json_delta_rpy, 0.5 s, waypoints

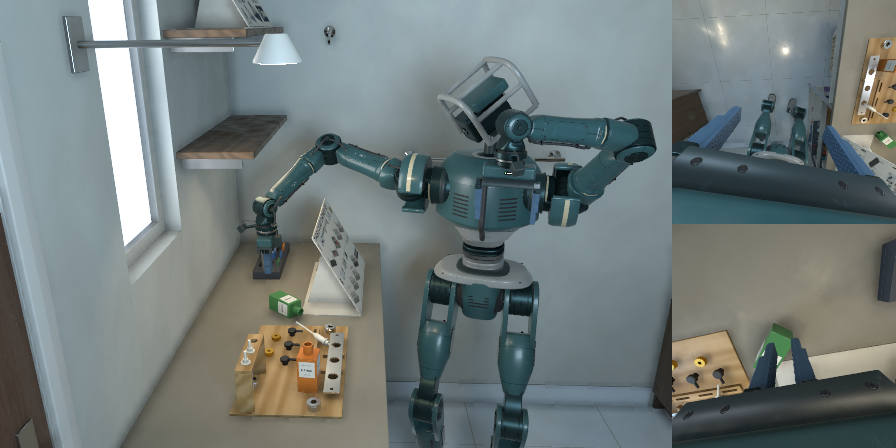R 190 -654 937, 0 0 -100, -96 -28 0, 20. L 411 68 1261, 0 0 -100, 0 -100 0, 110. Base. Camera 1693 108 1683, -89 -31 -34, -33 94 -1

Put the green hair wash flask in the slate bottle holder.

{"right": {"position": {"x": -0.1, "y": 1.8, "z": -0.8}, "rotation": {"roll": -0.3, "pitch": -0.1, "yaw": -1.2}, "grip": 0.36}, "left": {"position": {"x": 0.0, "y": 0.2, "z": 0.0}}, "base": {"forward": -0.2, "left": 0.0, "turn_left": 0.0}}
